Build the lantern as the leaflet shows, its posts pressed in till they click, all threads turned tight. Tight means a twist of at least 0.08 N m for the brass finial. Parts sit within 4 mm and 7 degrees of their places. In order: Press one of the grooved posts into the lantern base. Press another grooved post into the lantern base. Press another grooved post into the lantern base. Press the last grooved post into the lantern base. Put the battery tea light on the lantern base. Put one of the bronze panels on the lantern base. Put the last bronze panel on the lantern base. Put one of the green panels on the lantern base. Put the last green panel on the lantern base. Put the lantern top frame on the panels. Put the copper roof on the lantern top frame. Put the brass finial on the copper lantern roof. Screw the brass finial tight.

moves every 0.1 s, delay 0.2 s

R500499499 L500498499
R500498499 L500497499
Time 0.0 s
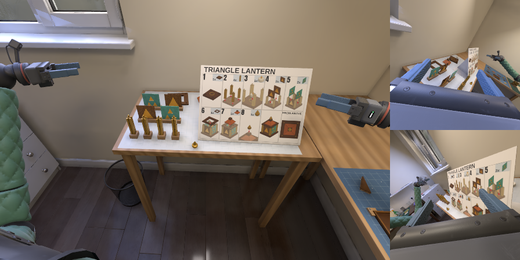C542 R594572367423507563562531572110e685603222 L400563403589507546546481413110e362651293

R500495499e499499503 L501495499e500496502
R501490498e499494503 L501491498e501492501
R501486498e498490503 L500486498e501487501
R500483498e498486503 L500482498e501483501
R500480499e498483504 L500479499e500480501
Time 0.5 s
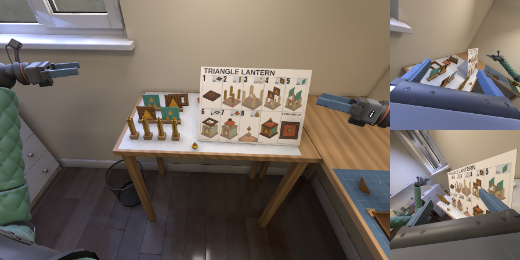C542 R595571367423507563562531572110e685603222 L400563402589507545546481413110e362651293

R500476499e499480504 L500476499e499477502
R500473499e499479505 L500473499e498475504
R500472498e500479505 L501472499e499475504
R501473498e499479504 L501473498e499476503
R501477499e499481504 L500476498e500478502
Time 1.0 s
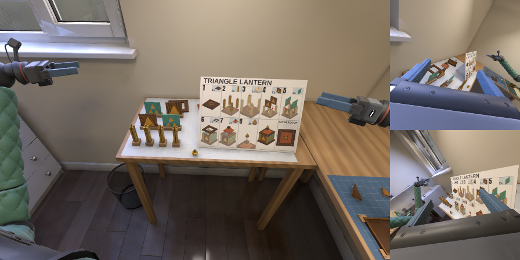C542 R594570367422507563562531572110e685603222 L400562403589507545546481413110e362651294

R501478499e499482504 L500477498e500478502
R500480499e498483503 L500479499e501479502
R500477498e498481503 L501477499e501478502
R500477498e499481504 L500476499e500477502
R501478498e499482504 L500477498e500478502
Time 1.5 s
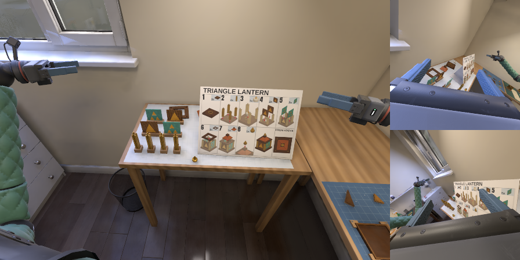C542 R594570367422507563562531572110e685603222 L400562402589507545546481413110e362651293

R501479499e498482504 L500479498e500479501
R500477499e499481504 L501477499e500478502
R500477499e499482504 L501477499e500478502
R500477498e498482504 L500477499e501478502
R501477498e498481504 L500477498e501477502
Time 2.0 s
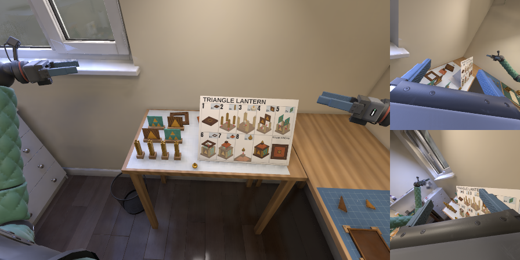C542 R594570367423507563562531572110e686602222 L400561402589507545546481413110e361650293

R501478498e498481504 L500477498e501478502
R501476499e499481504 L501476498e500477503
R500477499e499481505 L501477499e500478502
R500478499e498482504 L500477499e500478502
R500478498e498482504 L500477498e500478502
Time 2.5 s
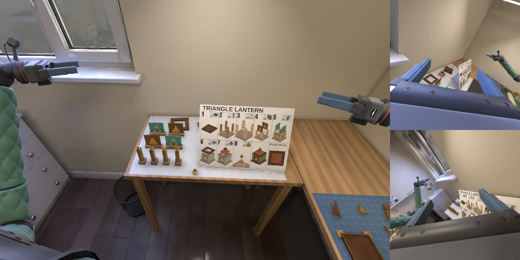C542 R594570367423507563562531572110e686602222 L400562402589507545546481413110e362651293

R500477498e499482504 L500477498e500478502
R501476498e499481504 L501476498e500477503
R501478499e498482504 L500477498e500478502
R501479499e498482504 L500478498e501478502
R500478498e498481504 L500477499e501477502
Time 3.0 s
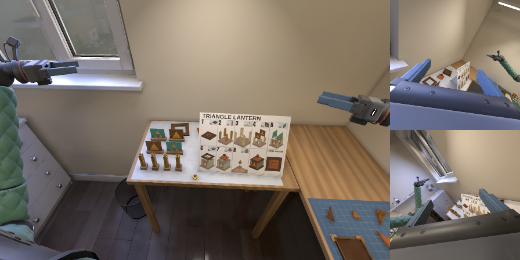C542 R594570367423507563562531572110e686604222 L400562402589507545546481413110e362652293

R500477498e498481504 L501477499e500477502
R500476498e499481505 L501476498e500477503
R500476499e499481505 L500476498e500477503
R501477498e499481505 L500476498e500477503
R501479498e498483504 L500479499e501478502
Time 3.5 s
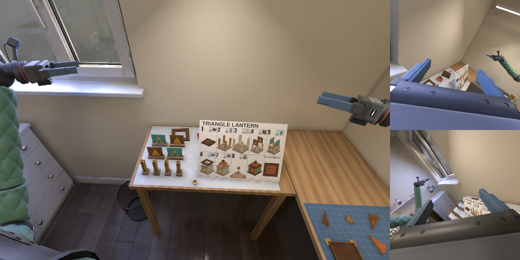C542 R594570367422507563562531572110e685602222 L400562402589507545546481413110e362651293

R501482498e497484503 L501482499e503480500
R500487499e497488504 L501486498e503484500
R500491499e498494504 L501490498e501490501
R500495498 L500495498
hold
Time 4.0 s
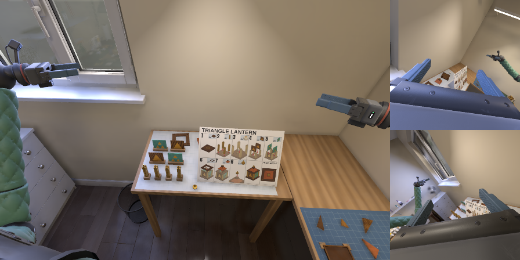C542 R594572367423507563562531572110e685604221 L400564402589507545546481413110e362652292

hold
hold
hold
B501500501
B504498504
R501499499 B509496509
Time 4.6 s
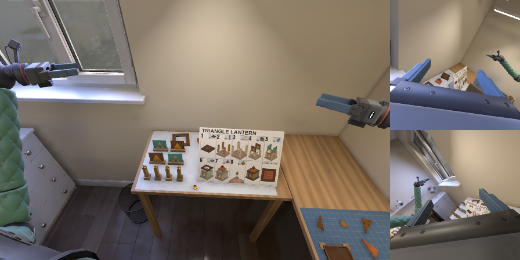C542 R594571367423507563562531572110e685603221 L399563402589507545546481413110e362652292

B515494515
B521493520
B526491525
B531489530
B534488532
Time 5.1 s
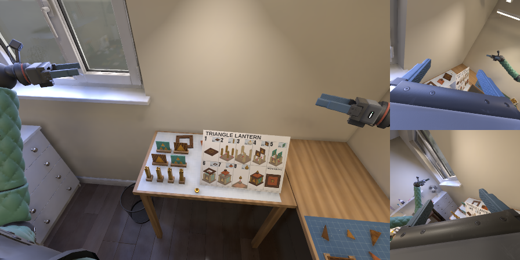C542 R595572368423507563562531572110e685604223 L400563403589507545546481413110e363651294

B539487537
B540487538
B542486541
B544485542
B543485542
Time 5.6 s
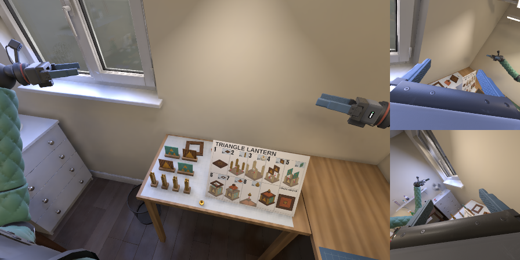C542 R594572367423507563562531572110e685603222 L400563402589507546546481413110e362651293

B542486541
B540487539
B538487536
L498498497 B535488534
B531489530
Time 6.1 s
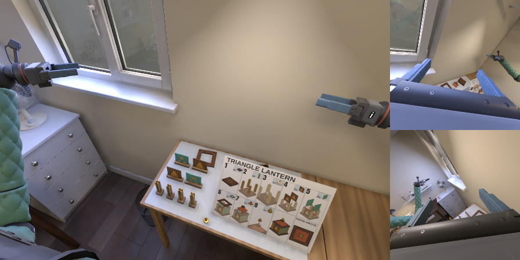C542 R594572367422507563561531572110e683603216 L399563402589507545546481413110e361651292

B526491524
B522492521
B516494516
B509497509
hold
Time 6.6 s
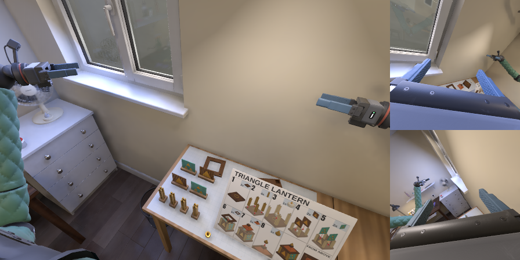C542 R594572366422507563561531572110e684603218 L399563402589507545546481413110e362651291

hold
hold
hold
hold
hold
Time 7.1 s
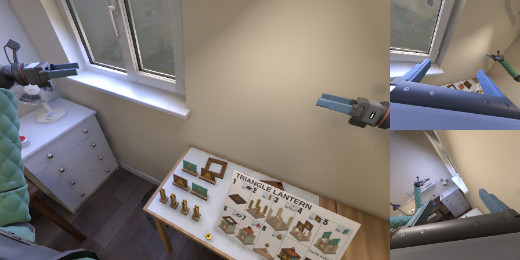C542 R594571367423507563562531572110e686603221 L399563402589507545546481413110e362652293

hold
hold
hold
hold
R499500499
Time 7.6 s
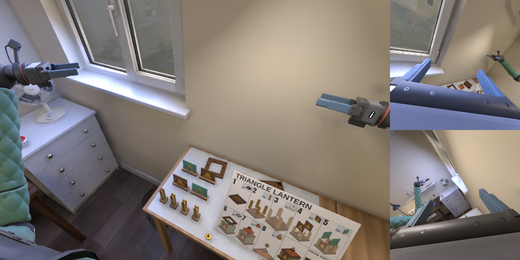C542 R594572367422507563562531572110e685603221 L399563402589507545546481413110e362651292

R496503501499499500500
R490507502498499500500
R484511503498498499500
R478515503497498499500
R473519504496497499500
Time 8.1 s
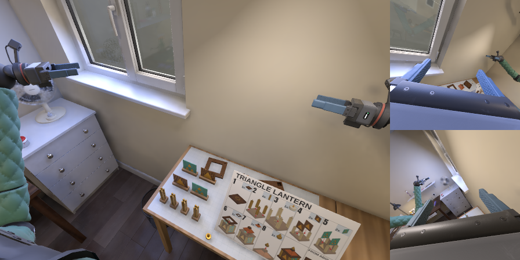C542 R590575368421509561561532573110e684604224 L400563402589507545546481413110e362651292

R467522504495496498500
R461526504494495497500
R455529503493495496500
R450532502493495496500e490506537
R447533500493494495500e489504540
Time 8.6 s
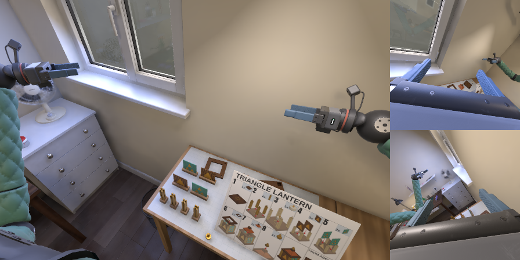C542 R574586371418516555557536574110e682607233 L399563402589507545546481413110e362651292

R444535497493494494500e487503543
R440537494493493493500e485501546 L501498498
R440538491494493492500e484498547
R440539488494493490500e483496548
R440542484494493489500e481493550
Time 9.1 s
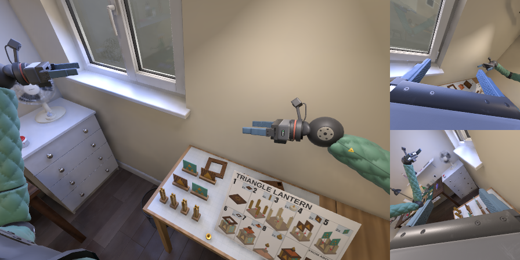C542 R545605370415531543553540575110e677609253 L400563402589507545546481413110e362651292

R444542481495493488500e481489550
R448543478496493488500e480485550
R453543475497494487500e479482549
R460542474498494487500e478479547
R466543473499494486500e477477546
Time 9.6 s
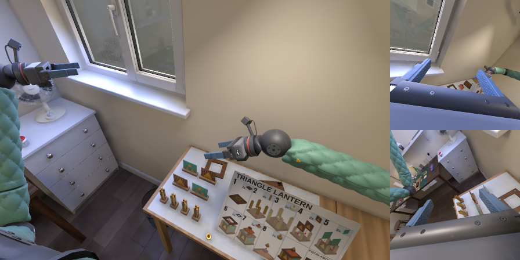C542 R513630360420553528551536578110e666602282 L400563402589507545546481413110e363651291

R473543473500494486500e477475544
R481541474500495486500e477473541
R488540475501495487500e477471538
R494538477502495487500e477469536
R499536479502496487500e477469534
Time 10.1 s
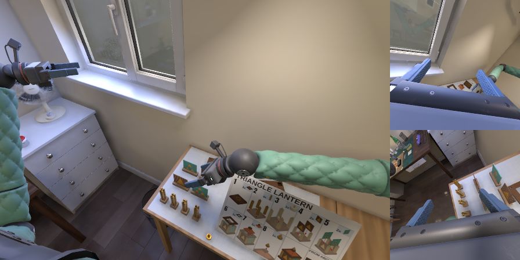C542 R500653347433571521550523583110e656590302 L400563402589507545546481413110e363651291

R504532481502497488500e478469531
R507528484503497489500e479472527
R510525486503497490500e480473524
R511522489503497492500e481475521
R512518491502497493500e484476518
